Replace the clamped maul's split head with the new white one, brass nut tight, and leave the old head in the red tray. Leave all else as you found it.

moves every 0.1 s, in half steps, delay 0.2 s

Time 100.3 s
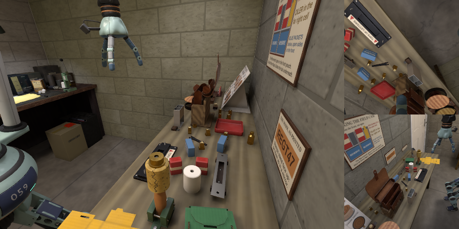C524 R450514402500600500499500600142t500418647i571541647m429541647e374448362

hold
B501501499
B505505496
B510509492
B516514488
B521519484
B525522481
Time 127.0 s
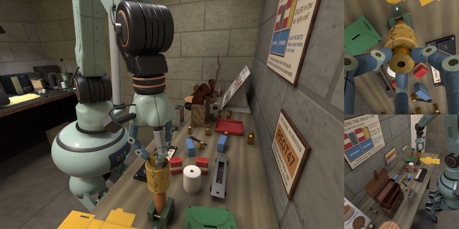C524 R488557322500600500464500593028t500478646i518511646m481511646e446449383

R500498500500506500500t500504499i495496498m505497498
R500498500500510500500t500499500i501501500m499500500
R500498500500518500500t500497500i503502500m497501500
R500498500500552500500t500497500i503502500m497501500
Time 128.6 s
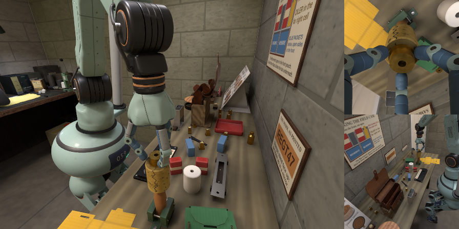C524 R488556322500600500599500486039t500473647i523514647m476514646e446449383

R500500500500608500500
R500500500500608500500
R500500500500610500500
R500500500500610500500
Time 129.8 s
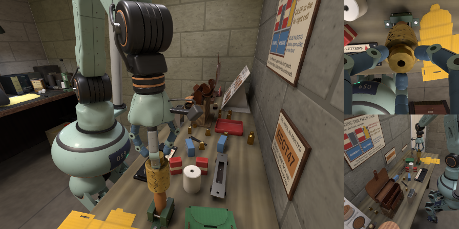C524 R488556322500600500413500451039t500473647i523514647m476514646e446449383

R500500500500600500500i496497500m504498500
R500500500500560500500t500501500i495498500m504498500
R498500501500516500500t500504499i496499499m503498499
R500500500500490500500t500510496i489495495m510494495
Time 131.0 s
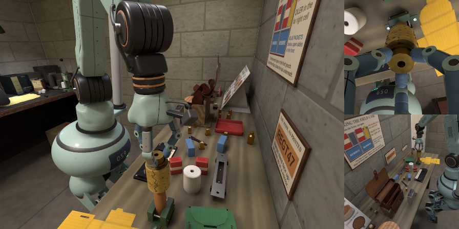C524 R489556322500600499411500455027t500478647i518511646m481511646e446448383

R498498501500392500500
R498498501500392500500
R498498501498392501500
R498498501498392501500
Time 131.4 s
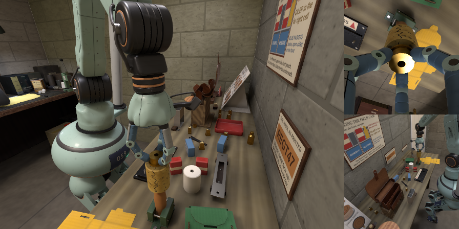C524 R489556322501600500472500404027t500478646i519510646m481511646e446449383

R499498498500390500500
R499498498501392502500
R499498498500392500500
R499498498500392500500
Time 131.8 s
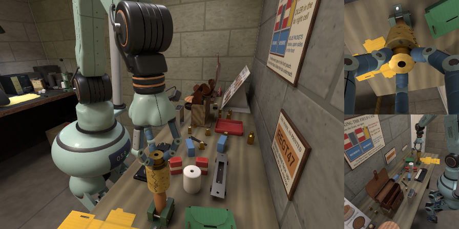C524 R489556322501600500552500415027t500479646i519511646m481511646e446449383

R500498500498392501500
R500498500498392501500
R499498498500392500500
R499498498500392500500
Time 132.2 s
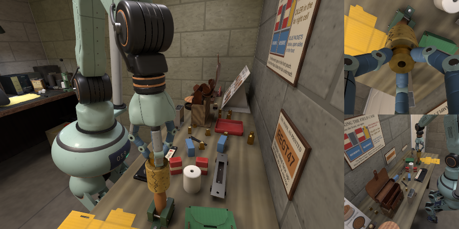C524 R489556322500600500598500481027t500479646i519511646m481512646e446449383

R500498500500392500500
R500498500500394500500
R500498500500392500500
R500498500500392500500
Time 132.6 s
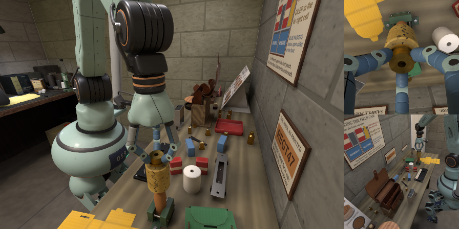C524 R488556322500600500581500558027t500479646i519511646m481512646e446449383

R500496500498392501500
R500496500498392501500
R500496500500398500500
R500496500500436500500
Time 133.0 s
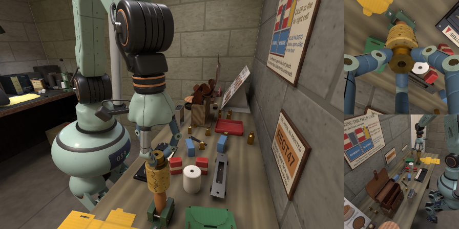C524 R488556322500600500512500599027t500479646i518511646m481511646e446449383

Ri483488490
hold
hold
R500496500500502500500t500508497i491494496m509494496
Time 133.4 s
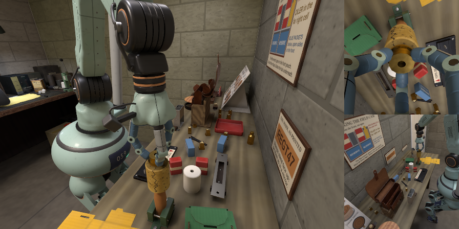C524 R488556322500600500464500593027t500479646i519511646m481511646e446449383

R500496500500506500500t500501500i499500500m500499500
R500496500500510500500t500498500i502501500m498501500
R500496500500516500500t500496500i503502500m496502500
R498498501500550500500t500496499i503502499
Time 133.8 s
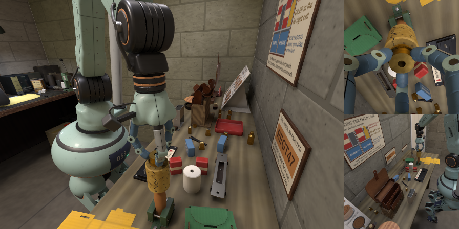C524 R489556322500600500466500594029t500478647i520511647m481512646e446448383

R498500501500584500500
R500502500500598500500t500498500
R500502500500600500500i501501500m499500500
R500500500500604500500
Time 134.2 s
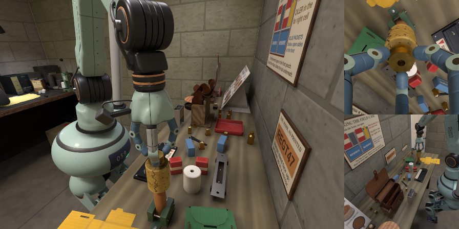C524 R488555322500600500503500600036t500474646i523512646m477514646e446448383

R500500500500602500500
R500500500499602498500
R500500500499602498500
R500500500502602499500
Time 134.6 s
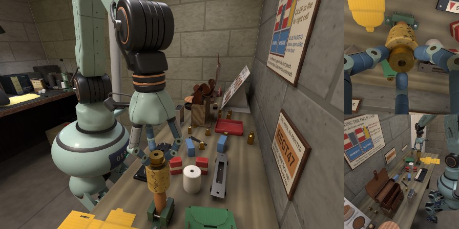C524 R488556322499600500572501569038t500473647i523513646m477514646e446448383

R500502500502602499500
R500502500500604500500
R500500500500602500500
R500500500500600500500
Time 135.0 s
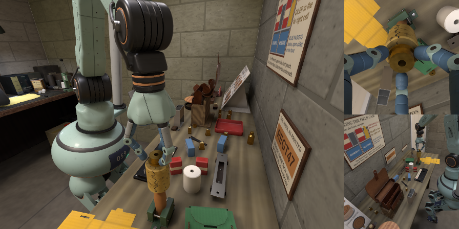C524 R488556322500600500600500499038t500473647i523513646m476514646e446448383

R500500500500602500500
R500500500502602499500
R500500500502602499500
R500500500500604500500
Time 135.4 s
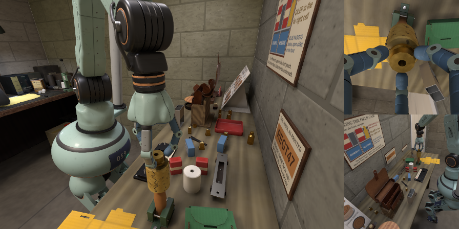C524 R488556322500600500570500429038t500473647i523513646m476514646e446448383

R500500500500604500500
R500500500500602500500
R500500500500602500500
R500500500500602500500
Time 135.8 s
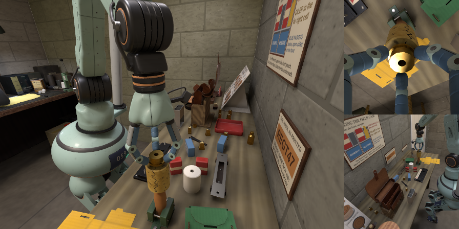C524 R488556322500600500500500400038t500473647i523513646m476514646e446448383

R500500500500602500500
R500502500500602500500
R500502500500604500500t500505500i497498500m504497500
R500500500500602500500
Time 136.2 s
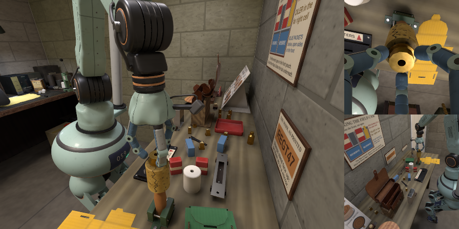C524 R488556322500600500430500429038t500473647i523513646m476514646e446448383

R500500500500594500500t500505500i496498500
R500500500500556500500t500501500i496498500m504498500
R500500500500512500500i499500501m501500500
R500500500500490500500t500507498i494497498m507496497
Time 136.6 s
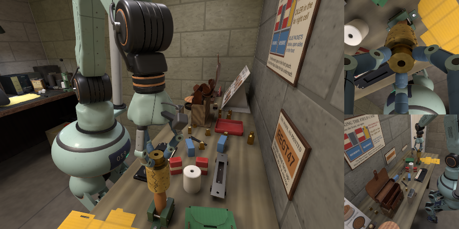C524 R488556322500600500400500497032t500476647i521512646m479512647e446449383

R500500500500474500500t500513495i487493493m514491493
R500500500498444501500t500517492i481489489m519488489
R500500500498414501500m519489490
R498498501500402500500t500515493i484489491m519490490
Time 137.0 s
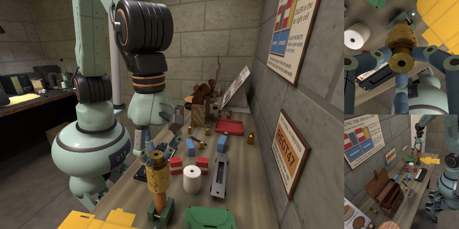C524 R489556322500600500400500495029t500478647i520512646m480511646e446449383

R498498501500398500500i484488491
R497498499500398500500m519491490
R497498499500398500500
R500498500500398500500
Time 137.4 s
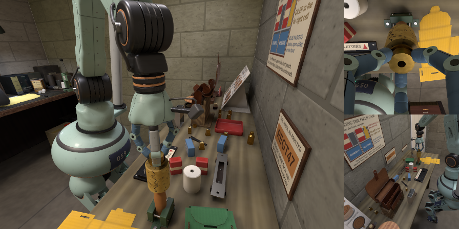C524 R489556322500600500427500431027t500479646i518512646m481510646e446448383

R500498500500400500500
R500498500500400500500
R500498500500398500500
R500498500500398500500
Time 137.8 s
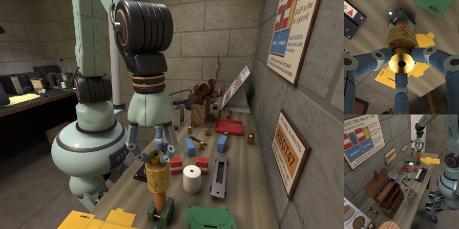C524 R489556322500600500496500400027t500478646i519511646m481510646e446448383

R500498500500398500500
R500498500500398500500
R500498500498398501500
R500498500498398501500
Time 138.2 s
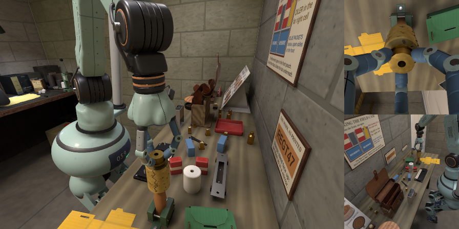C524 R489556322500600501567500426027t500478646i519511646m481511646e446449383

R500498500500400500500
R500498500500400500500
R500498500500398500500i484487491
R500498500500398500500
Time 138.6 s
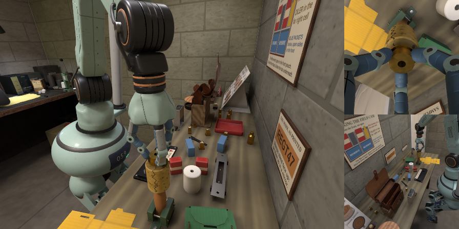C524 R489556322500600500600500494027t500478646i519511646m481511646e446449383

R500498500500400500500
R498498501500400500500
R498498501500400500500
R500498500500400500500
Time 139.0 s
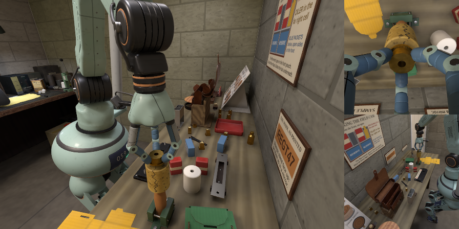C524 R489556322500600500575500566027t500478646i519511646m481511646e446449383

R500496500500400500500
R498496501498398501500
R498496501498404501500
R500498500500444500500
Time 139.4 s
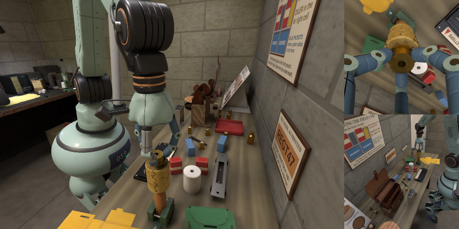C524 R489556322500600500509500600027t500478646i519511646m481511646e446449383

R500498500502480499500
hold
hold
R500486500
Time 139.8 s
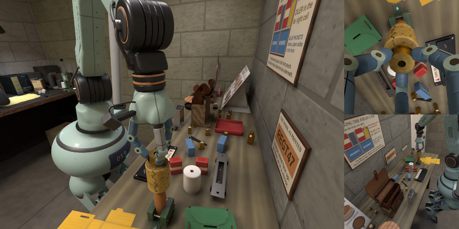C524 R488555322500600500464500593027t500478646i519511646m481511646e446448383

R498472501
R489458505500506500500
R477452512500514500500
R453466528500522500500
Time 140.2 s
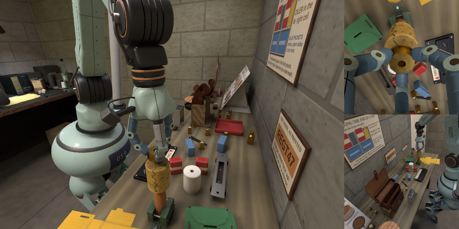C524 R488552322500600500464500593027t500478646i519511646m481511646e445448384

R430488540500528500500
R416502548500530500500
R416514548501530502500
R428538541501530502500
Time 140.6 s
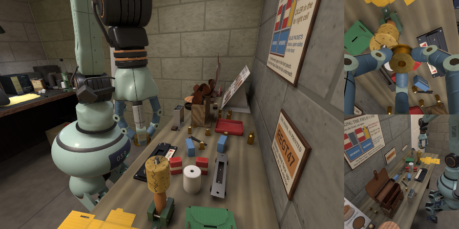C524 R478546328500600500479500598027t500478646i519511646m482511646e438444394

R448564530501530502500
R469584518501530502500
R484598509501530502500
R495602502500528500500
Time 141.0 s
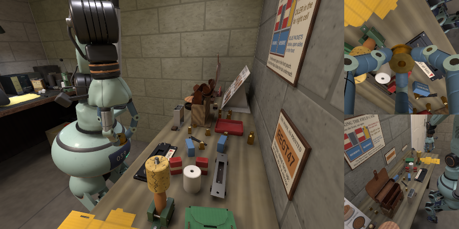C524 R463554337500600500502500600028t500478646i519511646m482511646e433443402

R498602501500526500500
R498600501498516501500
R498594501498506501500
R499582503
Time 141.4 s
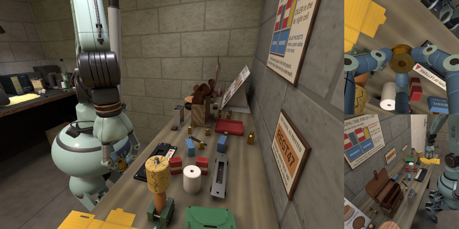C524 R461577338500600501524499597027t500478646i519511646m482511646e440446388

R498568501
R500546500t500514494i483489490
R500528500
R500512500
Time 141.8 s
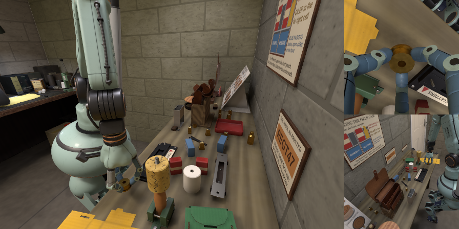C524 R460595338499600500526500596027t500478646i519511646m482511646e450453371

R500502500
R500500500500502500500
hold
hold
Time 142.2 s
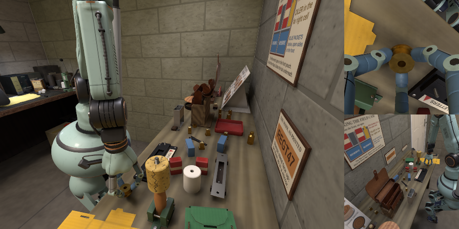C524 R461599338500600500526500596027t500478646i519511646m481511646e452456368

R500498500
hold
R500504500
R500514500
R500520500
R500518500
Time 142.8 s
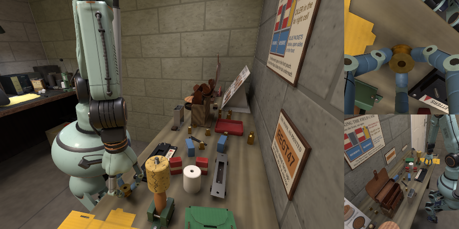C524 R460600338500600500527500596027t500478646i519511646m481511646e452456368

R500510500m517489491
hold
hold
Rt500511495i487491493m514492493
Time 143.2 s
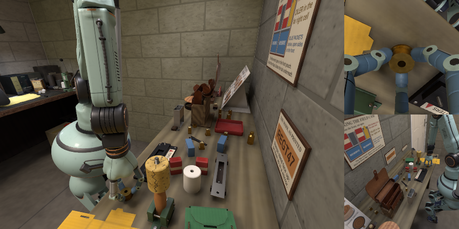C524 R461603338500600500527500596027t500478646i519511646m481511646e454458364

R500498500t500504498i496497498m505498498
Rt500499500i501500500m499501500
Rt500497500i503502500m497502500
Rt500495500i504502500m496502500
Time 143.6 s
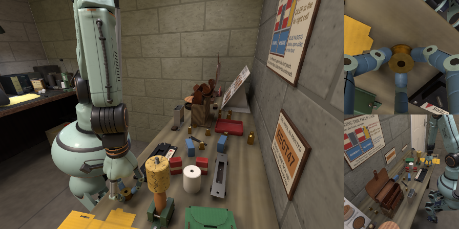C524 R461603338500600500527500596029t500477646i520511646m481511646e454458364

Rt500492500i507504500m494504500
Rt500494500i505503500
Rt500497500i503502501
R500492500
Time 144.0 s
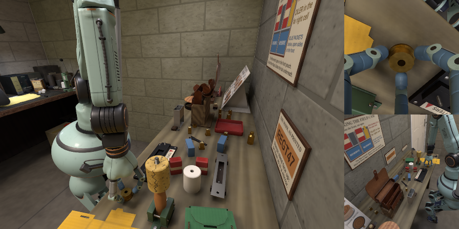C524 R461603338500600500527500596041t500471647i525514646m476514646e454458365

R500478500
R500458500
R501436502
R500416500t500488500i510506500m490506500
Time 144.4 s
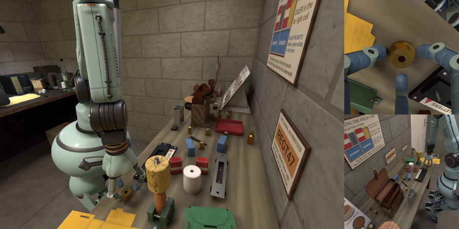C524 R461600338500600500527500596046t500469647i527515647m473515646e453457367

R502404499500498500500
R502398499
R502398499502496499500
R506398495502496499500i502501500
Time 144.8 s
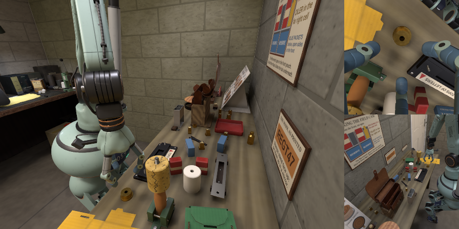C524 R461580338500600499526501596064t500459647i534520647m466520647e443448382

R512398492500496500500
R523404488501496502500
R540416478503494501500
R561440464502494499500
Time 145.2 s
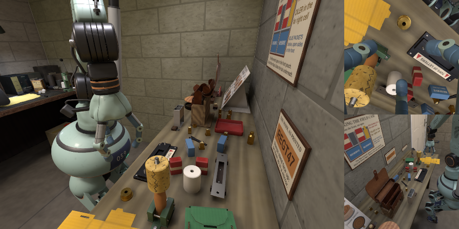C524 R462557337500600499524501597069t500457647i537521647m463521646e434443399

R580464453502496499500
R585488451500496500500
R580508453500496500500
R563528465499496498500
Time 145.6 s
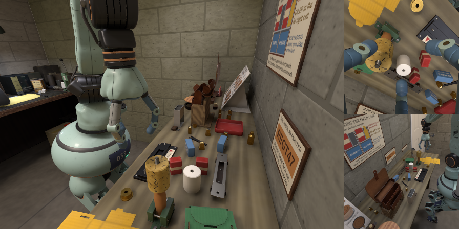C524 R477546329499600500520500598069t500457647i537521647m463521646e436444397

R539552478499496498500
R517562490499496498500
R505556498
R500542500
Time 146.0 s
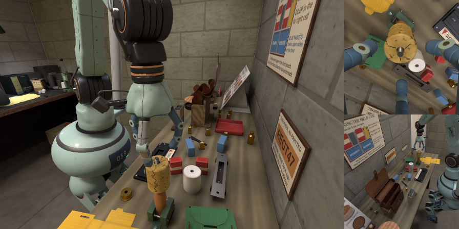C524 R488554322499600500517500599069t500457647i537521647m463521646e445448385

R498530501
R498520501
hold
hold
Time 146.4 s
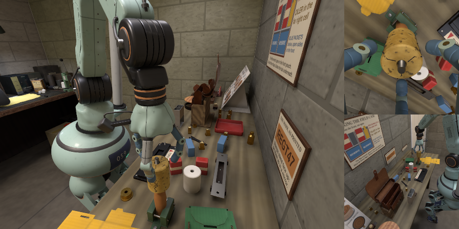C524 R488562322500600500517500599069t500457647i537521647m463521646e448450381

Rt500505500i495497500m504497500
hold
Rt500505500
Rt500505500i495497500m504498500
Rt500505500i495497500m504498500
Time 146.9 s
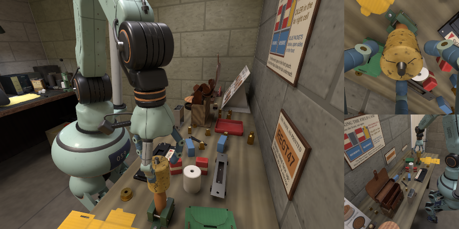C524 R488563322500600500517500599063t500460647i534519647m466520647e448450380

Rt500505500i495497500m504498500
Rt500505500i495497500m504498500
Rt500505500i499500500m501500500
Rt500505498i493496497m506497498
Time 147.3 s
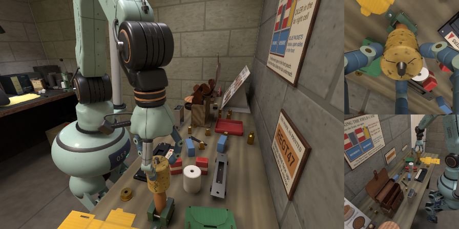C524 R488563322500600500517500599052t500466647i529517647m469517647e448450380

Rt500513496i482490493m517490494
Rt500520492i473484487m526484488
Rt500521491i472483485m528484486
Rt500521491i473484486m527485487
hold
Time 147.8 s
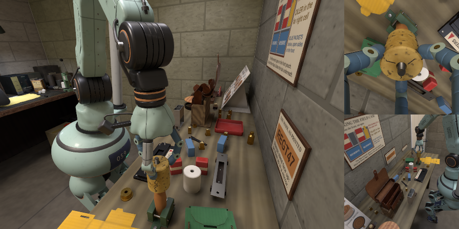C524 R488563322500600500517500599048t500469646i527516646m471516646e448450380

hold
R500484500
R500466500
R500448500
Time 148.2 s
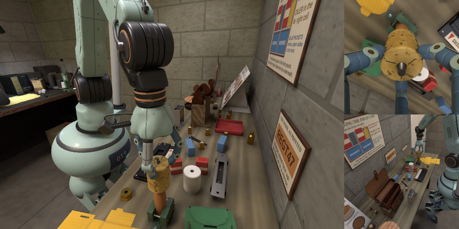C524 R488563322500600500517500599047t500469646i527516646m471516646e448450380

R500436500
R500430500
R502428499
R506430504
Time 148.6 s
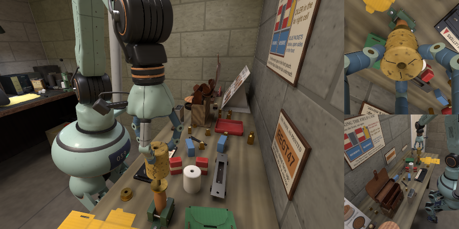C524 R488550322500600499517501599047t500469646i527516646m471516646e445448385

R511436510
R530458528
R550480548
R565496563
